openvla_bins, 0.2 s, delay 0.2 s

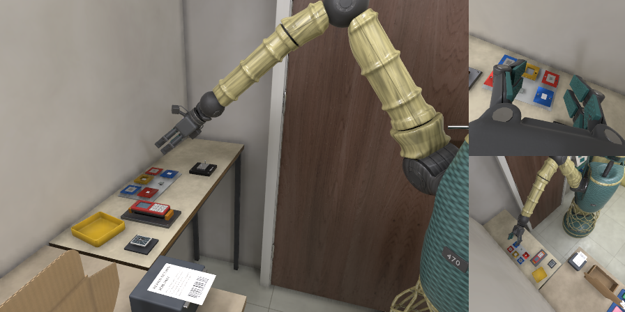R -245 -48 1105, -75 54 39, 19 -39 90, 79. Base. Camera 548, 1 -92 -39

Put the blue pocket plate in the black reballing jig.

127 141 139 127 133 131 180 128 128 128
